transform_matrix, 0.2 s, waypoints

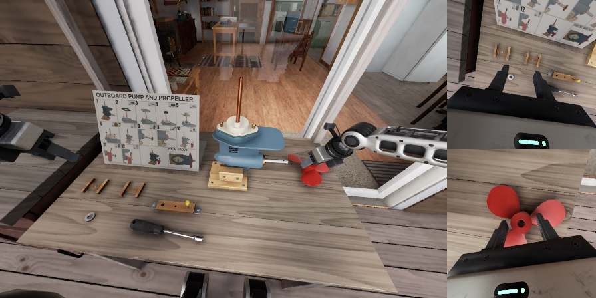R 529 -307 55, 32 11 -94, 33 -94 0, 59. L 338 440 233, 34 0 -94, 0 -100 0, 52. Base. Head 5 45. Camera 121 7 511, 71 6 -71, 9 -100 0
right matrix: 0.890 0.328 0.318 0.529 0.310 -0.945 0.106 -0.307 0.335 0.005 -0.942 0.055; gripper: 0.059
left matrix: 0.939 -0.001 0.343 0.338 -0.001 -1.000 0.000 0.440 0.343 -0.001 -0.939 0.233; gripper: 0.052
base: 0.000 0.000 0.000
head: 0.089 0.783

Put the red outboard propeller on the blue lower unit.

right matrix: 0.890 0.327 0.318 0.529 0.310 -0.945 0.106 -0.307 0.335 0.005 -0.942 0.055; gripper: 0.019
left matrix: 0.939 -0.001 0.343 0.338 -0.001 -1.000 0.000 0.440 0.343 0.000 -0.939 0.233
